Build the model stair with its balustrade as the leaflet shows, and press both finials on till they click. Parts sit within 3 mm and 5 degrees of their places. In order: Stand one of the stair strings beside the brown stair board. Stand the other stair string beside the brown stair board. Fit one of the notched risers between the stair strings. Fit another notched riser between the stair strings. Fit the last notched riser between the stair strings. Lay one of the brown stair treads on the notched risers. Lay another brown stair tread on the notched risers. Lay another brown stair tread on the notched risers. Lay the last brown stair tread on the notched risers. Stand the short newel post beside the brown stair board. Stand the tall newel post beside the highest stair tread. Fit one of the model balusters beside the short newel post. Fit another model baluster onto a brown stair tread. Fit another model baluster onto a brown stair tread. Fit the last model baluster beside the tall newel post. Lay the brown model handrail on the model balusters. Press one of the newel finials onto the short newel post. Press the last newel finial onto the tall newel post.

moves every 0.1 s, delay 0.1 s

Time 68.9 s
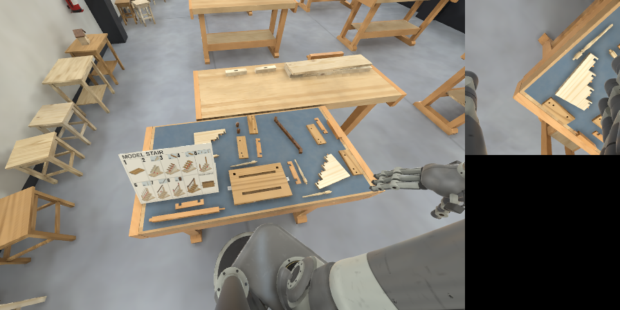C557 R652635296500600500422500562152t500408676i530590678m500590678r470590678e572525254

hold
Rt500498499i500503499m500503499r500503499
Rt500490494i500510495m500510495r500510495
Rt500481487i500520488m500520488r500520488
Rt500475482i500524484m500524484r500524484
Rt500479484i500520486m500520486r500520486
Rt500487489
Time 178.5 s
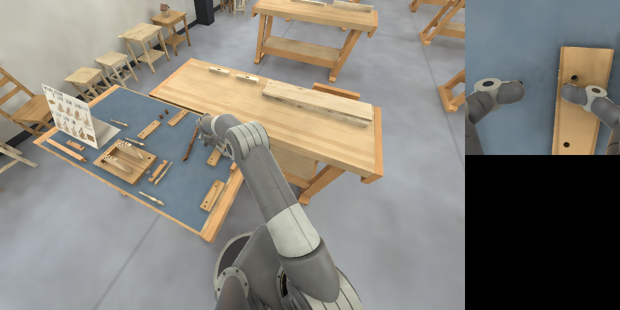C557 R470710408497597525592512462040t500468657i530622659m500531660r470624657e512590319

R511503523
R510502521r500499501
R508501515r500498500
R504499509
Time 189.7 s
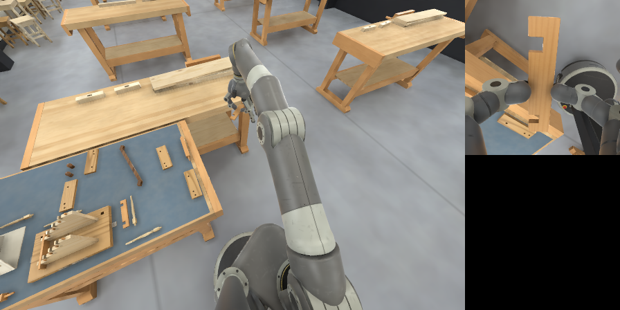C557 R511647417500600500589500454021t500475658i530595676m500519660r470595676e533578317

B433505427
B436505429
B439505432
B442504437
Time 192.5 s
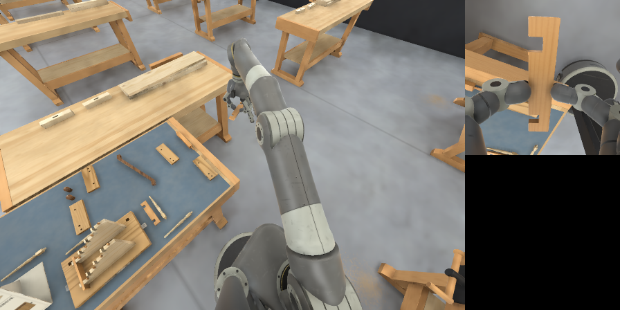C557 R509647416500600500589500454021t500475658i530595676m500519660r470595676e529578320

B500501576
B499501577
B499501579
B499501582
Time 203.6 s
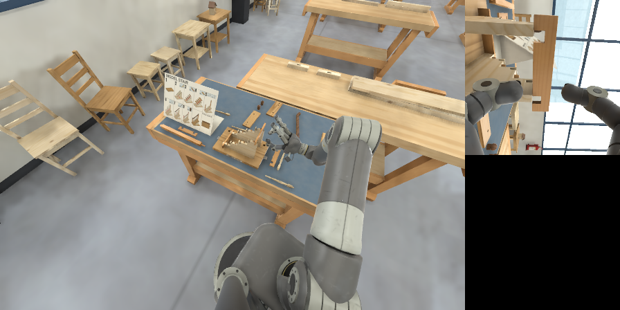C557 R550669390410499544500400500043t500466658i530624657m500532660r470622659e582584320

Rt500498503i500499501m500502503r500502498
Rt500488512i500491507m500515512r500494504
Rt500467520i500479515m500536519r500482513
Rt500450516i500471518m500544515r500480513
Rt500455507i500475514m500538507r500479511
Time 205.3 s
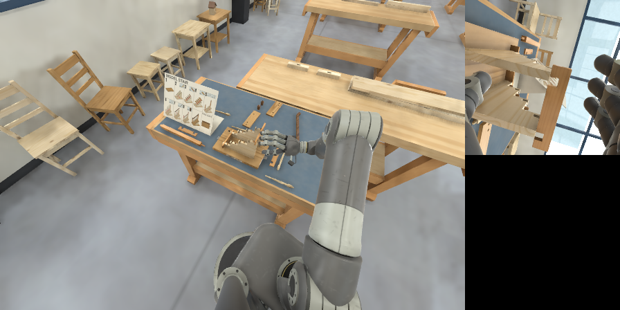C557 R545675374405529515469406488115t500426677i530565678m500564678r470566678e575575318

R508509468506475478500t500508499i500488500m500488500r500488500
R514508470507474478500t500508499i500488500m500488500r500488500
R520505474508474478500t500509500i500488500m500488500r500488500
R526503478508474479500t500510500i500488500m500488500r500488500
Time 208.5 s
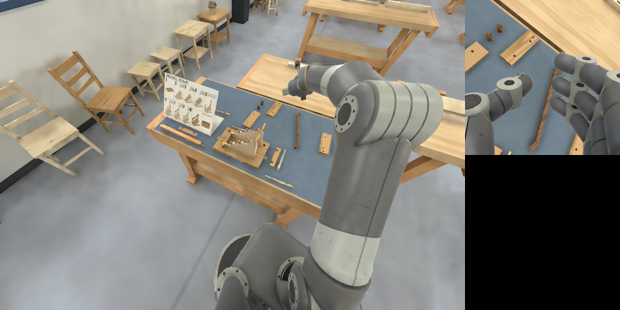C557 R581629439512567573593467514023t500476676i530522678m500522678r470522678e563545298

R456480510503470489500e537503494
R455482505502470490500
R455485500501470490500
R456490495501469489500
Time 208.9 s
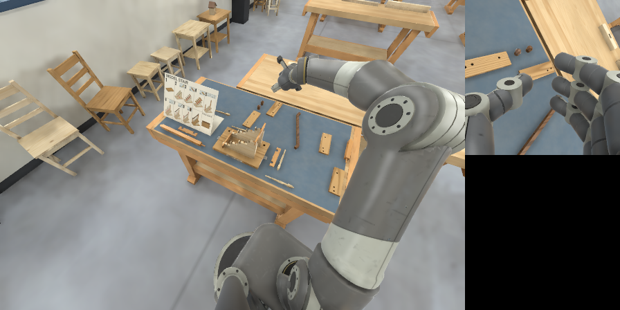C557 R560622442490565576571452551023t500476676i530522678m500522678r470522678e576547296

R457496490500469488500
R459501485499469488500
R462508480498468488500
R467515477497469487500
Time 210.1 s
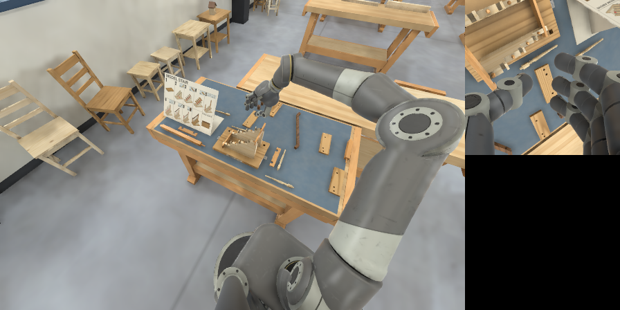C557 R532643407471593523438463569023t500476676i530522678m500522678r470522678e588558301

R516520470491477483500e490501506
R515518475492481485500e492501505
R513518481494486488500
R509515488496491492500
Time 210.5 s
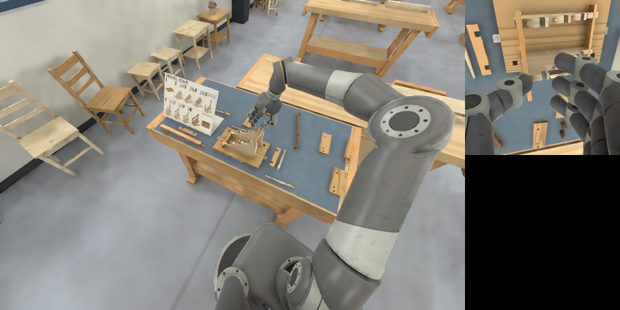C557 R539651396488599507415486550023t500476676i530522678m500522678r470522678e584558303

R504511493497495496500
R502508497
R501505499
hold
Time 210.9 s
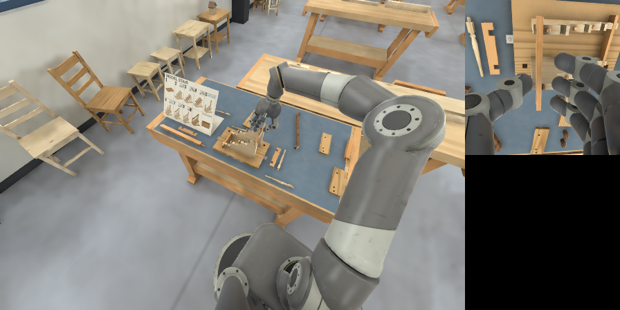C557 R540655394491600504412490547023t500476676i530522678m500522678r470522678e584559304

hold
hold
R500503499
R500506499501499499500
R501511500501498499500
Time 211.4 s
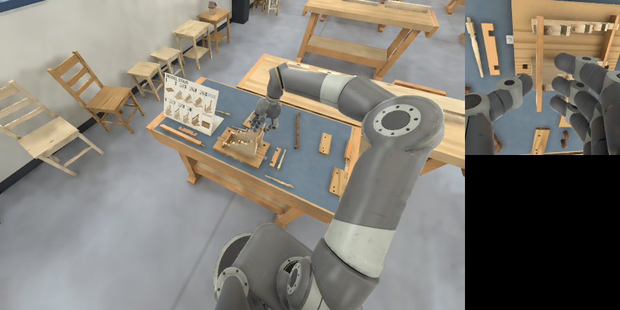C557 R540656394491600504412490547023t500476676i530522678m500522678r470522678e584559304

R500513501
R500513500500499500500
R501512500
R501511500
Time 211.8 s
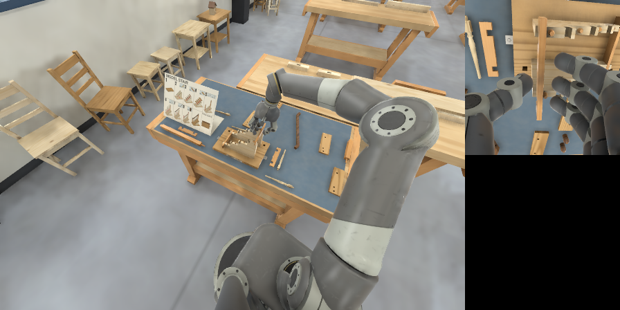C557 R540662394492600504411491545023t500476676i530522678m500522678r470522678e584561306

R500511500
R500509500
R500505499
R500502499
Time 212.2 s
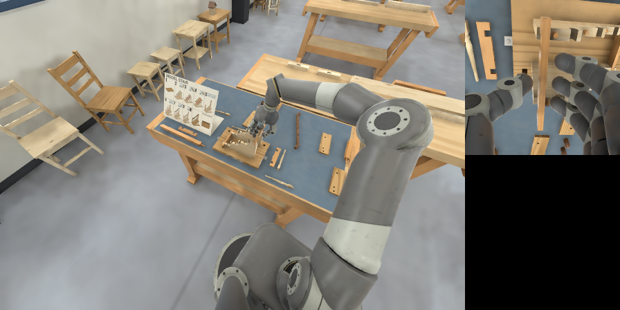C557 R540666394492600504411491545023t500476676i530522678m500522678r470522678e584563307

hold
hold
Rt500505500i500496500m500496500r500496500
Ri500495500m500495500r500495500
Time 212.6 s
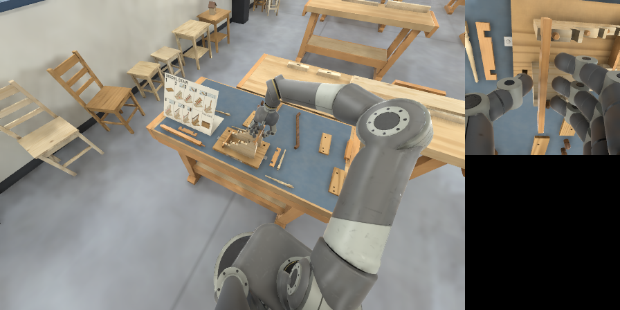C557 R540666394492600504411491545021t500477676i530522678m500521678r470521678e584563307

Rt500505500i500495500m500495500r500495500
Rt500505500i500495500m500495500r500495500
Rt500505500i500495500m500495500r500495500
Rt500505500i500495500m500495500r500495500
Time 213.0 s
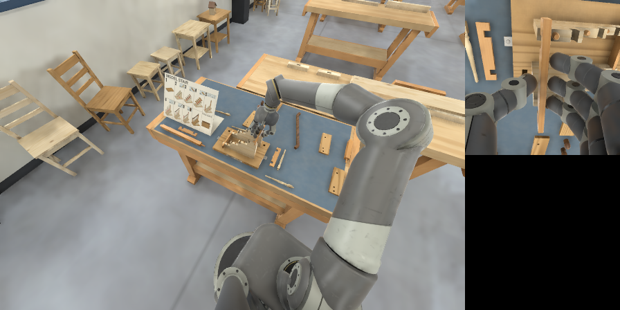C557 R540666394492600505411491545009t500483676i530515678m500515678r470515678e584563307

Rt500505500i500495500m500495500r500495500
Rt500501500i500495500m500495500r500494500
Rt500506498i500497499m500497499r500497499
R500500500t500516492i500493496m500492496r500492496
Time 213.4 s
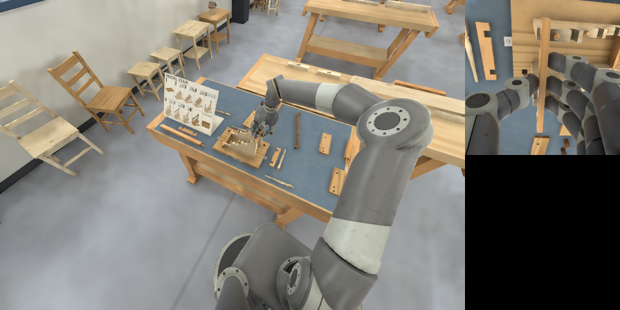C557 R540666394492600505411491545005t500484677i530512679m500512679r470511679e584563307

Rt500527486i500488494m500488494r500488494
Rt500529484i500486493m500486493r500486493
hold
Ri500485494m500486494
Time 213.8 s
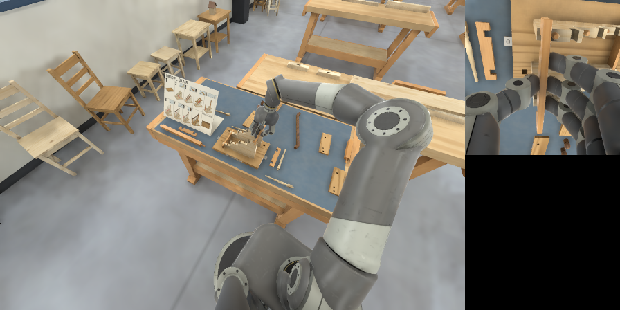C557 R540666394492600505411491545002t500486675i530512678m500511678r470511678e584563307

Rr500486494
Ri500486494
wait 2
R500497500
R500494500
R497492501
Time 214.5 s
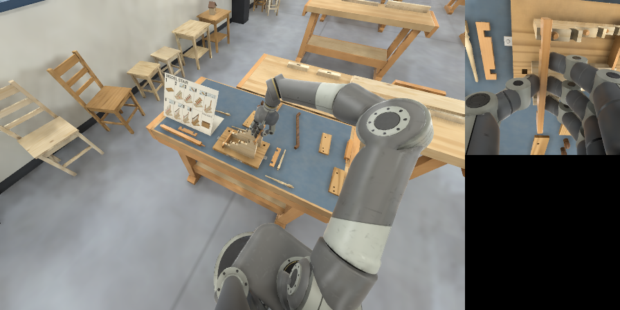C557 R540665394492600505411491544002t500486675i530512678m500511678r470511678e584562306

R493491503
R487490506
R482491509
R473494512500501500500
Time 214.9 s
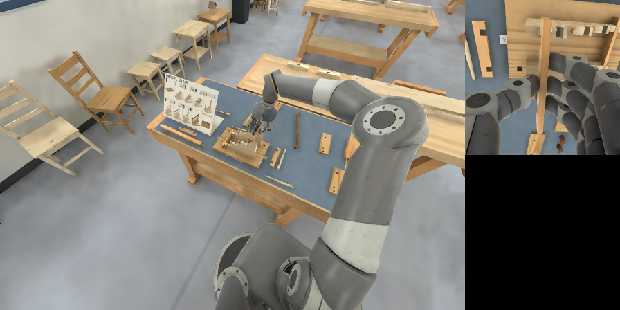C557 R535661397492600504411491545002t500486675i530512678m500511678r470511678e580562308

R466497516
R464503517e477517518
R466509516
R471515514501501501500
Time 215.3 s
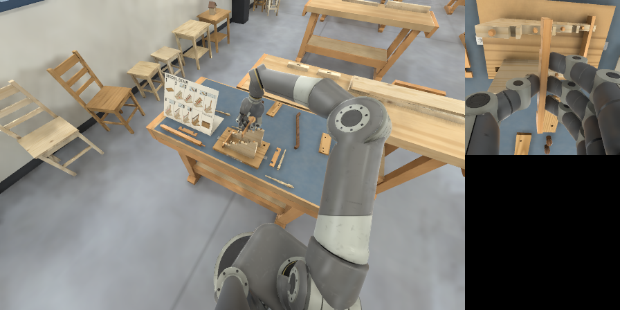C557 R520662404492600504411491545002t500486675i530512678m500511678r470511678e570569316

R476520511
R481527509
R485531507
R488533506501501500500
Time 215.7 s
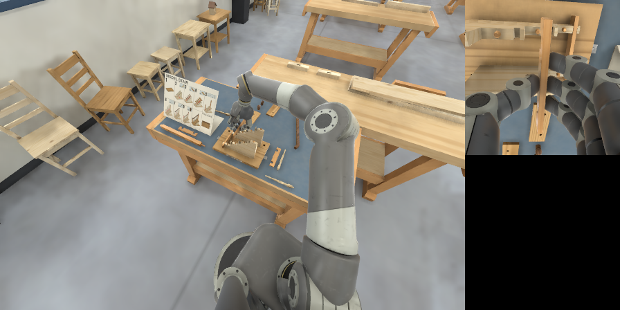C557 R511674408491600504412490546002t500486675i530512678m500511678r470511678e563578322

R491531505
R494524503
R497517501
R498510500
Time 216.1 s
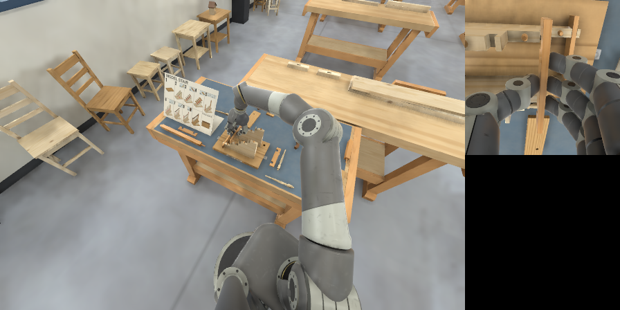C557 R508685410492600505412490547002t500486675i530512678m500511678r470511678e560584324

R499506500
R500502500
hold
hold
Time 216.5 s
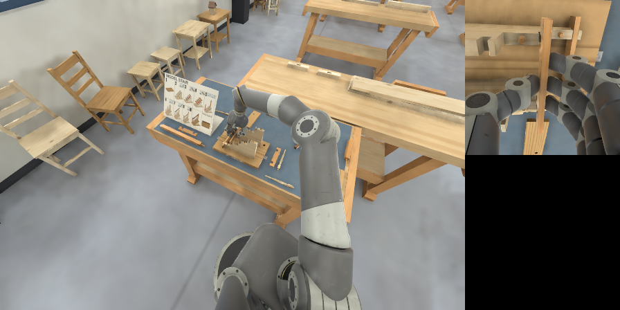C557 R507686410491599505412490547002t500486675i530512678m500511678r470511678e560585325

hold
hold
R500500500500499501500
R500501500
R501504500
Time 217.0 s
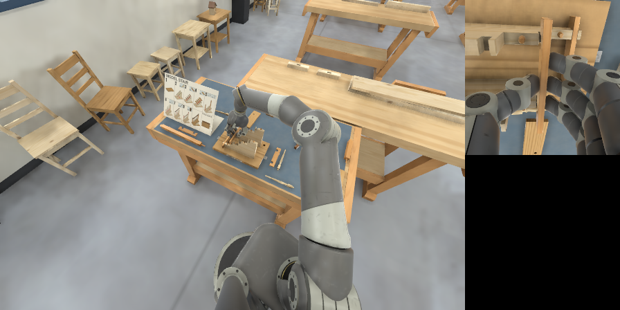C557 R507687410490599505412489546002t500486675i530512678m500511678r470511678e560586325

R500507500
R500509500
R500508500
R500506500
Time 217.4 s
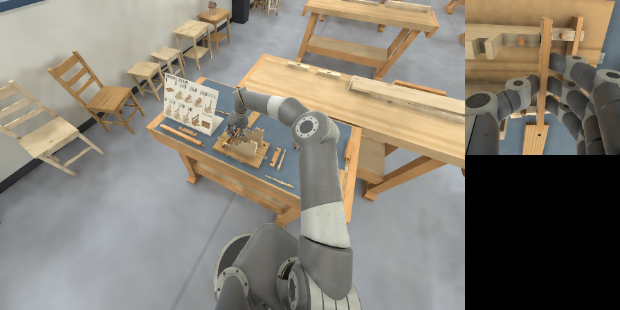C557 R507690410490599505412489546002t500486675i530512678m500511678r470511678e560587326

R500504500
R500504500
R501503500
hold
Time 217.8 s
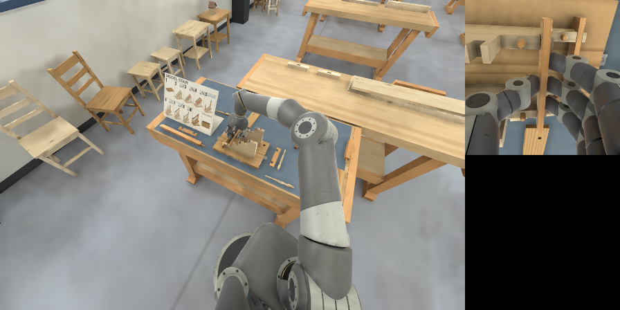C557 R507692410490599505412489546002t500486675i530512678m500511678r470511678e560588326

R500502500
Re503503500
hold
hold
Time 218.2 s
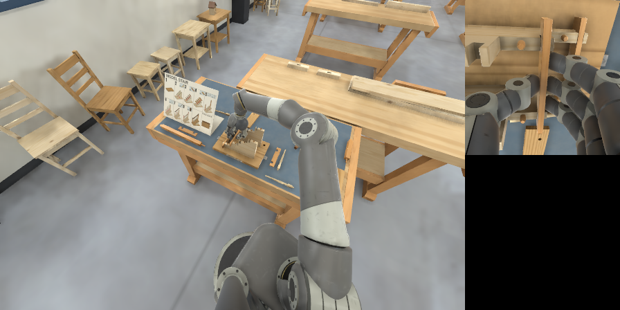C557 R507692410490599505412489546002t500486675i530512678m500511678r470511678e561589326

hold
R500501500
R501503500
R501504500501499500500
R500504500
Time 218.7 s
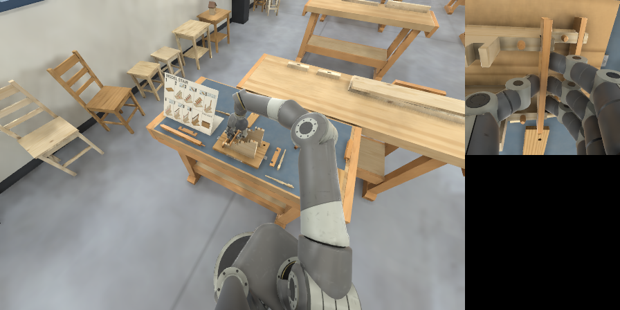C557 R508693410490599505412489546002t500486675i530512678m500511678r470511678e561589326

R500504499
R500504499
hold
hold
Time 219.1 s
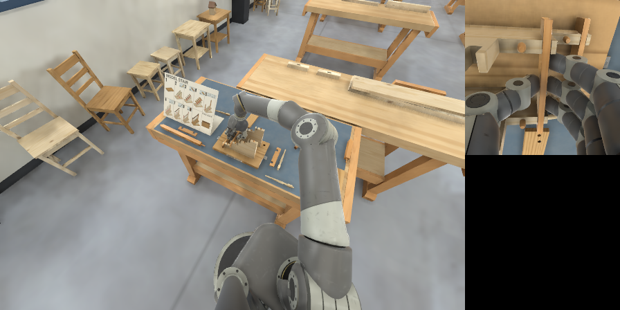C557 R508694410490599506412489545002t500486675i530512678m500511678r470511678e561590326

hold
Rt500514494i500492497m500492497r500492497
Rt500501500i500499500m500499500r500499500
Rt500499500i500501500m500501500r500501500
Rt500498500i500503500m500503500r500503500
Rt500497499i500504499m500504499r500504499
Rt500492500i500508500m500508500r500509500
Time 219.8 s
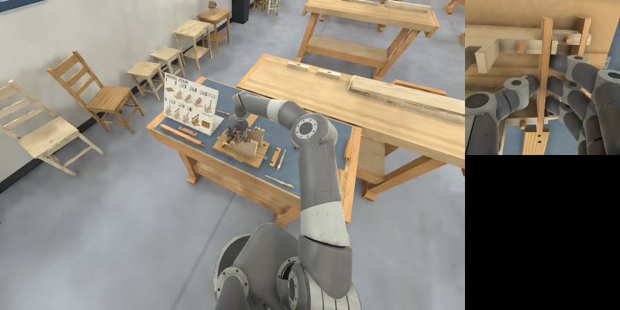C557 R508694410490599506412489545008t500483676i530515678m500514678r470514678e561590326

Rt500491500r500508500
R500500500t500494500
Rm500503500
Ri500501500
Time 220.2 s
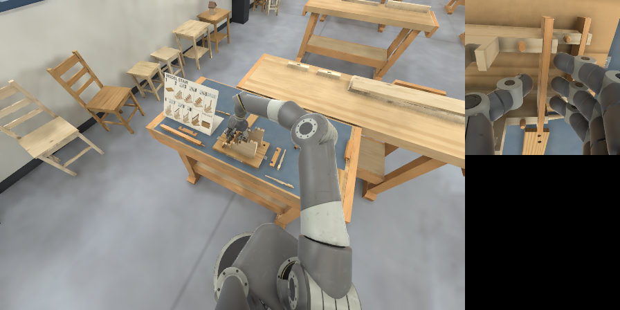C557 R508694410490599506412489545022t500476676i530522678m500522678r470522678e561590326

hold
hold
R500495500
R500489500
R500480500
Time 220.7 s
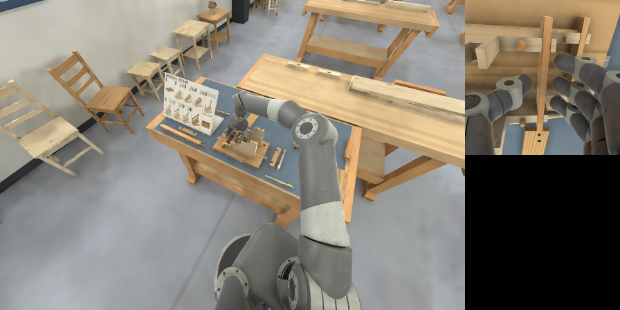C557 R507692410490599506412489545023t500476676i530522678m500522678r470522678e561589326

R501473499
R501463500
R501456500
R500457500
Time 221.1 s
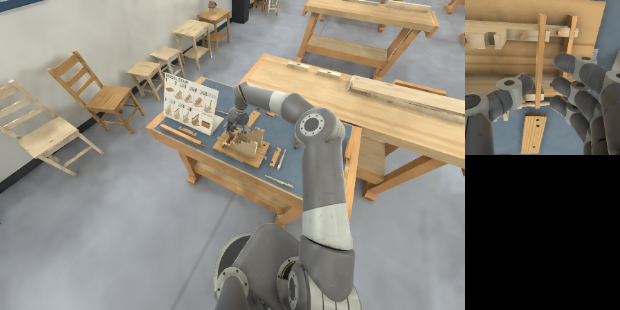C557 R508677410490599506412489545023t500476676i530522678m500522678r470522678e561580323

R500465500
R500476500
R500484500
R500492500
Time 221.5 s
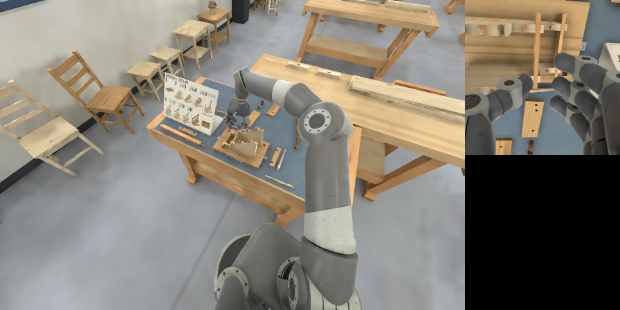C557 R508665410490599506412489545023t500476676i530522678m500522678r470522678e560575321

hold
hold
hold
B494500500
B483500500
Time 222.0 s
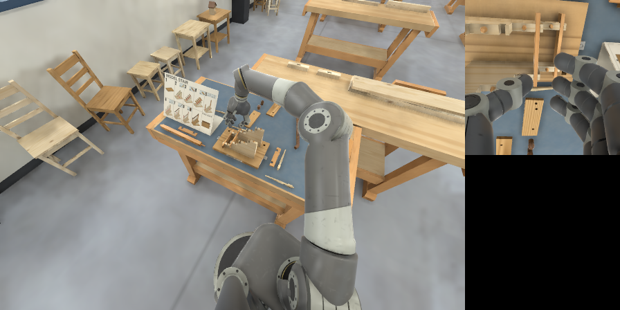C557 R508664410490599506412489545023t500476676i530522678m500522678r470522678e559575320

B471500500
B460500500
B451500501
B444500501
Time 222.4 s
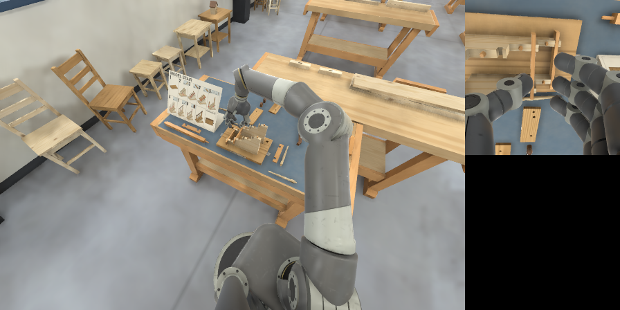C557 R508665410490599506412489545023t500476676i530522678m500522678r470522678e558575318

B440500500
B437500500
B437500500
B439500500
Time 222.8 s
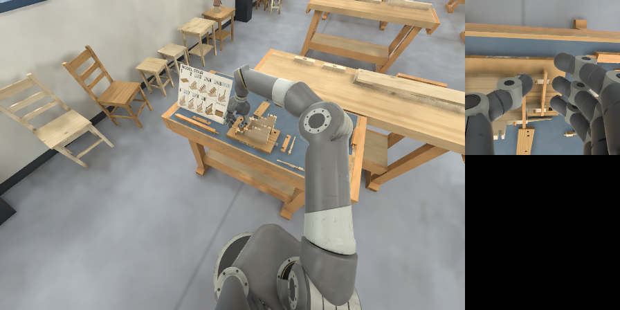C557 R508664410490599506412489545023t500476676i530522678m500522678r470522678e558575318

B444500500
B451500501
B459500500
B470500500
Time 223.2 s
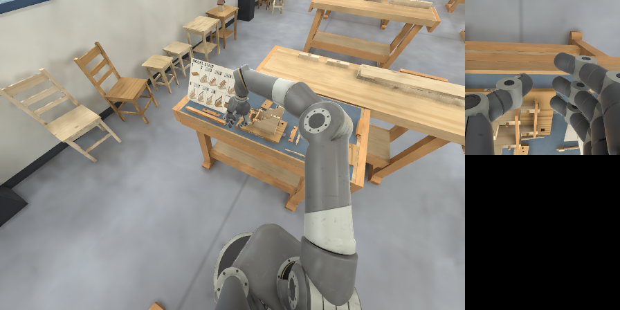C557 R508664410491599506412489545023t500476676i530522678m500522678r470522678e559575319

B482500500
B494500501
B504500506
B513500515
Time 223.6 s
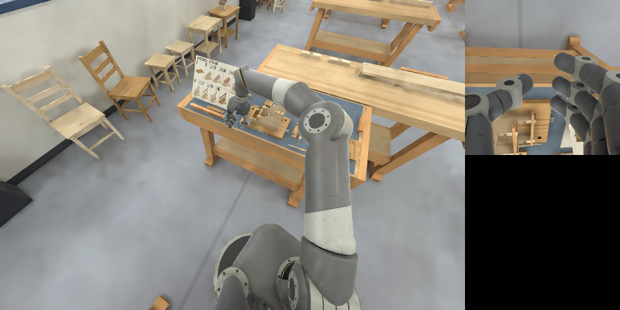C557 R508664410491599506412489545023t500476676i530522678m500522678r470522678e560575321

B522500525
R499500500 B531501535
R499501501 B538501544
B545502551
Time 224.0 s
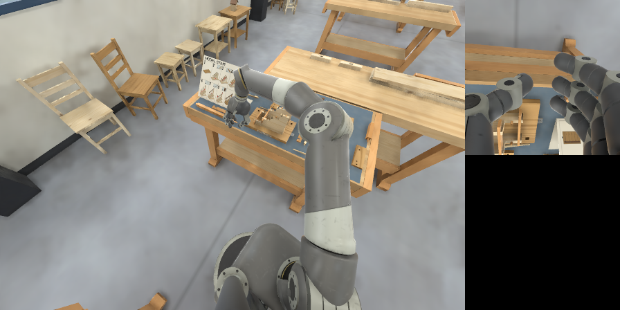C557 R507664410490599506412489545023t500476676i530522678m500522678r470522678e559575323

R500500500 B552503559
R499500499 B557503565
B561504569
B565504574
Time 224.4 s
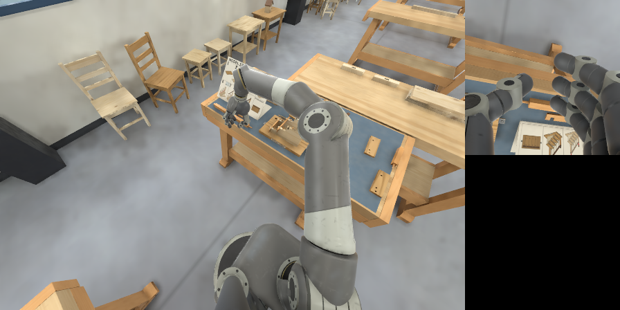C557 R507665410490599506412489545023t500476676i530522678m500522678r470522678e559575324

R498500500 B568505576
B568505578
B568505577
B567505575
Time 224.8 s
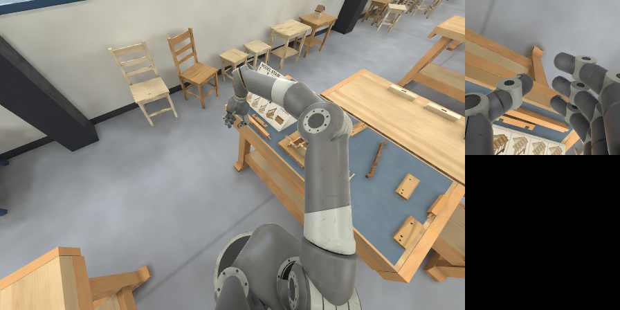C557 R507665410490599506412489545023t500476676i530522678m500522678r470522678e559575324

B566505574
B563504570
B558504565
B553504560
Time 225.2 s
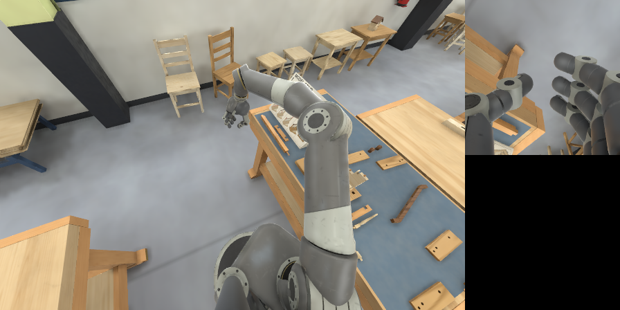C557 R507665410491599506412489545023t500476676i530522678m500522678r470522678e558575323

R499499499 B546503552
B539502543
R502499500 B532502535
R501499499 B525501528
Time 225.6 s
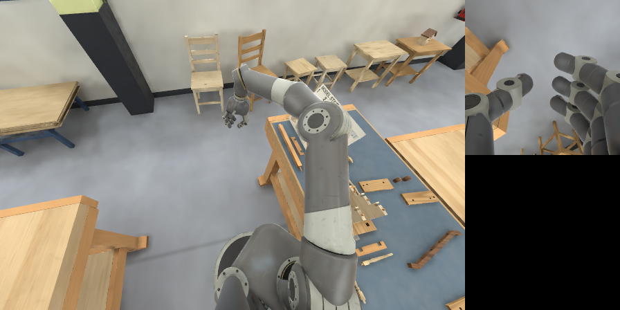C557 R507665410491599506412489545023t500476676i530522678m500522678r470522678e559575322

R500500499 B516501517
R502499499 B507501508
hold
R500499499
